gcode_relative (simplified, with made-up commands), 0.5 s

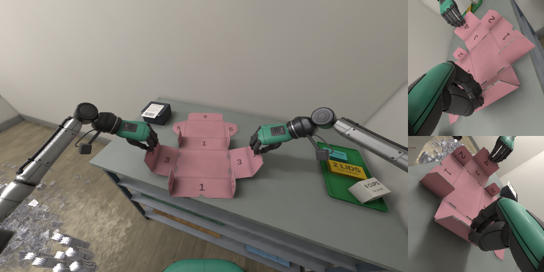R 475 -201 100, 21 10 -97, 7 99 12, 0, tips 15 40 124, 21 53 124, 4 54 126, -12 53 122, -28 52 109. L 488 211 102, 21 -12 -97, -2 99 -13, 0, tips 15 -39 124, 21 -52 124, 5 -53 125, -12 -53 122, -27 -51 110. Base. Head 0 40. Camera 117 0 533, 71 0 -70, 1 -100 0

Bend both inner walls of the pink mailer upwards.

T1 G91 G1 X0.2 Y-1.6 Z-0.3 A0.4 B-0.1 C0.1 S6.7
T1 M100 (thumb) -2.8 -15.2 2.7
T1 M100 (index) 0.4 7.6 0.9
T1 M100 (middle) -0.2 8.0 1.3
T1 M100 (ring) -0.4 9.7 2.4
T1 M100 (little) -0.1 4.7 -0.1
T2 G91 G1 X0.1 Y1.7 Z-0.8 A-0.5 B0.0 C-0.1 S6.9
T2 M100 (thumb) -2.8 15.2 3.5
T2 M100 (index) 0.4 -8.3 1.9
T2 M100 (middle) -0.1 -8.9 2.1
T2 M100 (ring) -0.3 -10.7 2.3
T2 M100 (little) -0.1 -5.7 0.0
